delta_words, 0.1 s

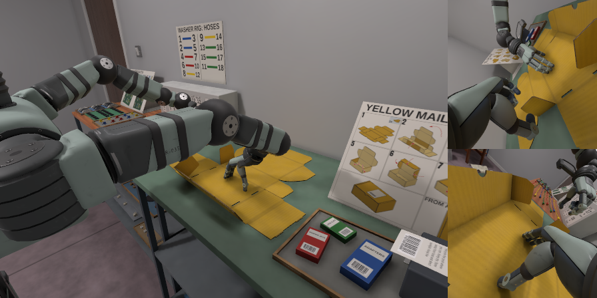R 10 454 722, -14 99 -5, -59 -4 81, 81, tips 13 -11 102, 18 89 104, 3 91 105, -11 90 102. L -57 372 892, 30 95 3, -76 22 61, 30, tips 13 -10 91, 13 -69 91, 5 -37 62, -9 -34 55. Base. Camera 1317, -3 41 91, 100 6 0

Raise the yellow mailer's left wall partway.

R left 4 down 21 near 5 tipnear 2 tipleft 1 close 7t498507501m500491503 L left 47 down 12 away 25 tipnear 2 ccw 2 tipleft 3 open 1t500500500i499499501m500499500r500499500 B500500500
